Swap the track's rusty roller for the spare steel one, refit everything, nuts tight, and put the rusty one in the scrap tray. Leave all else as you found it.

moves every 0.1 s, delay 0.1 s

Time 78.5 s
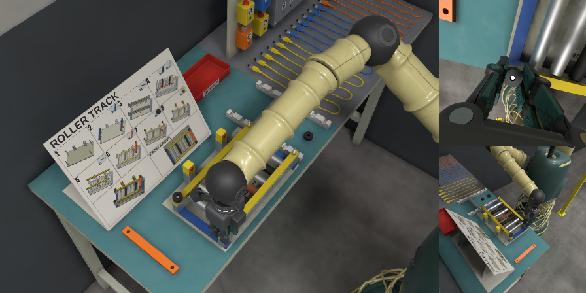C555 R505769377500600500548500588023e589693463

R499500501500445500500e491525513
R499500501500446500500e491525512
R499500501500447500500e492523510
R499500501500448500500e492522508
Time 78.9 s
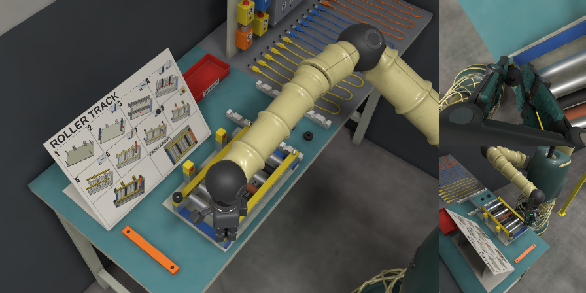C555 R505769377500600500468500595023e585703468

R499501501500448500500e493521508
R499501501500447500500e493520506
R499501501500447500500e494520506
R500501501500448500500e494519505
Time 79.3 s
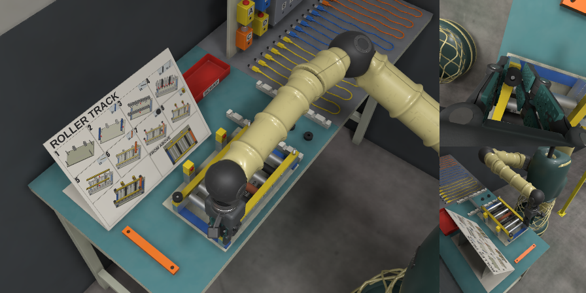C555 R505769377500600500410500543023e582712470

R500501501500448501500e494519505
R500501501500447501500e495518505
R500501501500447501500e495517503
R500501501500448501500e495517503
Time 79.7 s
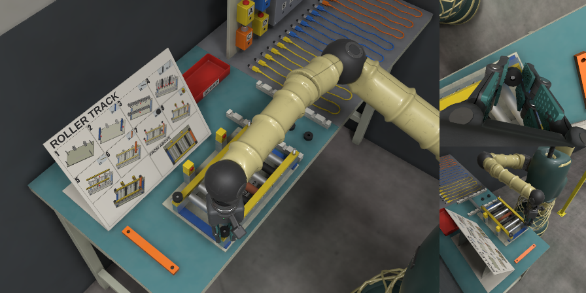C555 R505768377500600500406500466023e579720472

R500501501500448501500e496515503
R500501501500447500500e496515503
R500501501500447500500e496516502
R500501501500448501500e496515502
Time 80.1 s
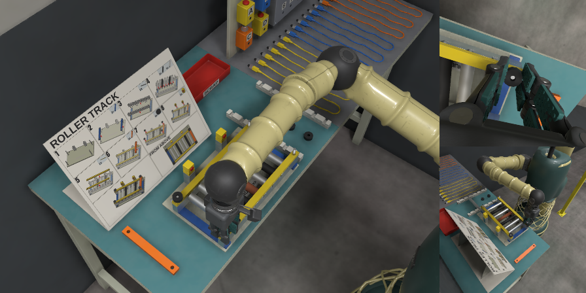C555 R505768377500600500459500409023e577726473

R500501501500448500500e497514502
R500501501500447500500e497514502
R500501501500447500514e497513501
R500501501500461500511
